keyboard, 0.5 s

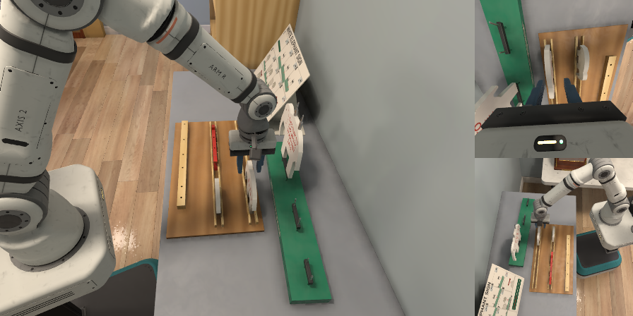R 51 564 488, 0 100 1, -100 0 -10, 40. Base. Camera 732, 2 73 68, 100 -3 0

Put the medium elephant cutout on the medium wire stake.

> d2 f9 s2
